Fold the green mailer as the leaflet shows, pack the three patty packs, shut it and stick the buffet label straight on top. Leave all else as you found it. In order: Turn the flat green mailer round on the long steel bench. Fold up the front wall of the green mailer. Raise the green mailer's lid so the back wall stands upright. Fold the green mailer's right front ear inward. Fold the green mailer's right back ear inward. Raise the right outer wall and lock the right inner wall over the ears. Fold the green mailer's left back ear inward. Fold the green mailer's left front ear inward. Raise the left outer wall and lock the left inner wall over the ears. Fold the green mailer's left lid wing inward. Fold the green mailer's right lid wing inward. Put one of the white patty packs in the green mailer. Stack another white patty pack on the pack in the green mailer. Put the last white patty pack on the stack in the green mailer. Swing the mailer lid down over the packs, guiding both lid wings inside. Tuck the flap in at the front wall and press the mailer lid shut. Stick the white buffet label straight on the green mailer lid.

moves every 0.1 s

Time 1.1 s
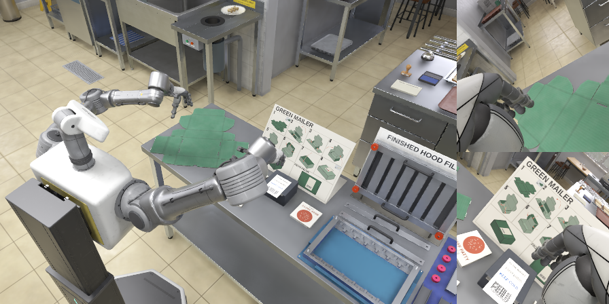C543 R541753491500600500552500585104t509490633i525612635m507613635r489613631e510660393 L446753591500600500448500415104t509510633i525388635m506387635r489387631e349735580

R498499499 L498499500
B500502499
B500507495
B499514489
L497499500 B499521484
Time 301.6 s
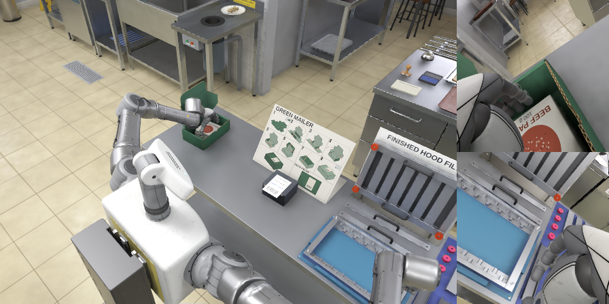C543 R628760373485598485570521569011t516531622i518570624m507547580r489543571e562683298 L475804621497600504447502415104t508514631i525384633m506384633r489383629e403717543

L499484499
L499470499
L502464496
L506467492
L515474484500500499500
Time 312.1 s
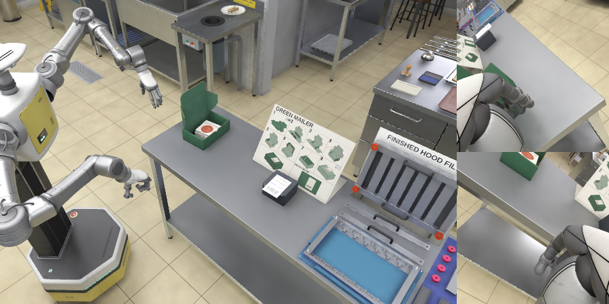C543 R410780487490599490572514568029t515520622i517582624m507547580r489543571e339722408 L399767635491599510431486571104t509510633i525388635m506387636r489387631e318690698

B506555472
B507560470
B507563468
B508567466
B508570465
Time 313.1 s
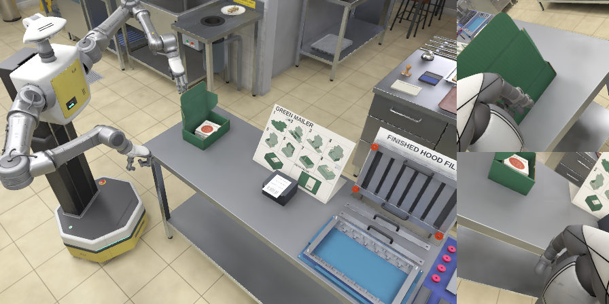C543 R406780523488599493586514549029t515520622i517582624m507547580r489543571e318722464 L431767670493599512451487586104t509510633i525388635m506387636r489387631e368690751

B510577461
B509577462
B509576462
B509574462
B509572463
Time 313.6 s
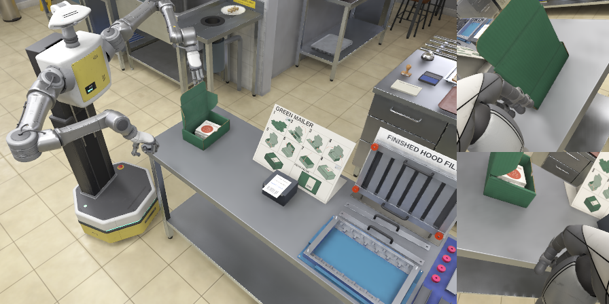C543 R407780543487599494592514538029t515520622i517582624m507547580r489543571e312722498 L451767685495599512462487592104t509510633i525388635m506387636r489387631e402690775

B508570465
B508568466
B508565467
B507561469
B506557471
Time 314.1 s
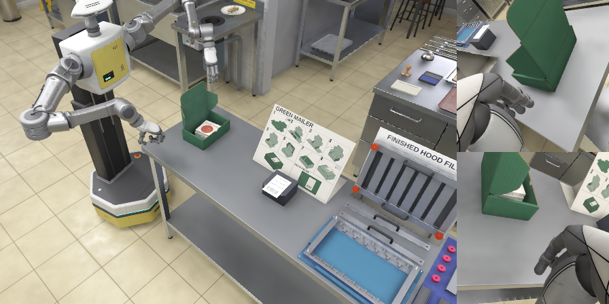C543 R411780561487599496596514526029t515520622i517582624m507547580r489543571e311722527 L472767696496599513474487596104t509510633i525388635m506387636r489387631e434690791

B506552474
B506548476
B505543478
B504538480
B503532484
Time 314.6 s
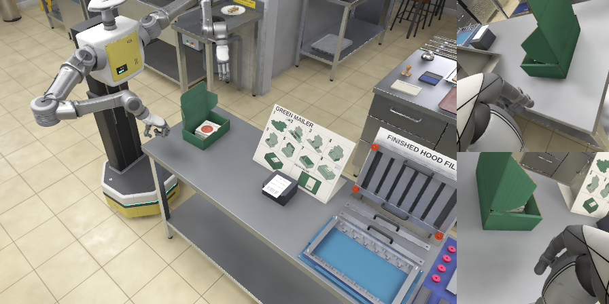C543 R416780573486599497597514517029t515520622i517582624m507547580r489543571e312722548 L488767703497599513483487598104t509510633i525388635m506387636r489387631e458690801

B502527487
B502521490
B502515492
B501509495
hold
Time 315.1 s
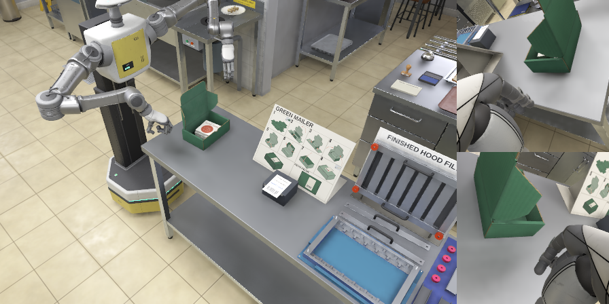C543 R418780579486599498598514513029t515520622i517582624m507547580r489543571e314722557 L496767706498599513487487598104t509510633i525388635m506387636r489387631e468690804

hold
hold
hold
hold
hold
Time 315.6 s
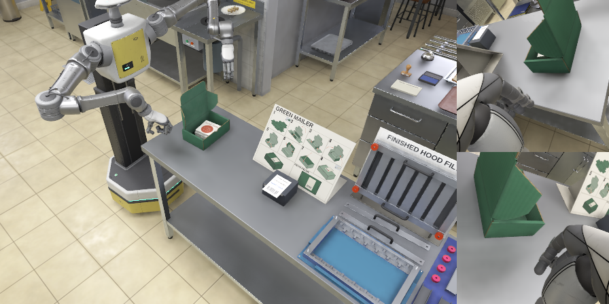C543 R418780579486599498598514513029t515520622i517582624m507547580r489543571e314722557 L496767705498599513487487598104t509510633i525388635m506387636r489387631e468690804

Li499500500m500503500
Li497500500m499525497r499514501
Li494500500m499554478r498541493
Li493500499m500556457r500564465
Lm501537455r501553447
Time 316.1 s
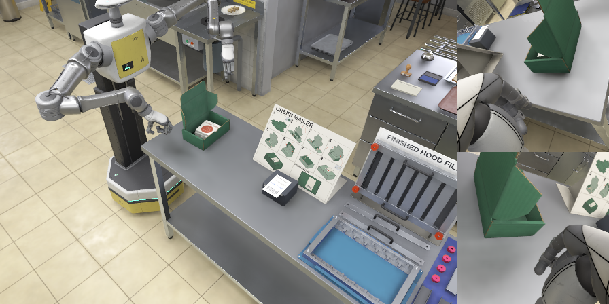C543 R418780579486599498598514513029t515520622i517582624m507547580r489543571e314722557 L496767705498599513487487598080t509510633i519388635m505440613r487432621e468690804

Lr502525454
Li499500500
Lm501501493r501501492
Lr500500495
R500499503503503499500 L497501494499497502500t501495501i500509502m500500496
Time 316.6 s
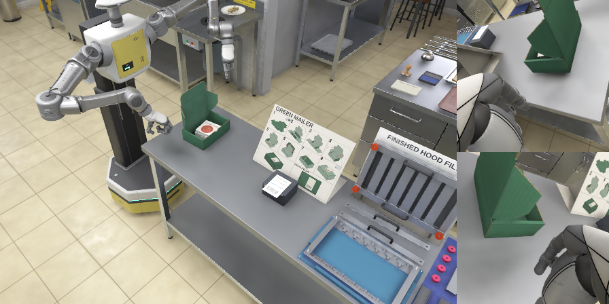C543 R418780579486599498598514513029t515520622i517582624m507547580r489543571e314722557 L496767705498599513487487598074t509510633i516388634m507453582r489458574e468690804

R502497507508509498500 L493504483496491507500t501491501i500512502
R503497510511513497500 L491507475494487511500t502489501i500513501
R504497511513514497500 L490508472494486512500t502490500i500511499
R503497512513514497500 L490508472494486512500t502491499i500509496
R503497512513515496500 L489508473493486512500t502491496i500509493
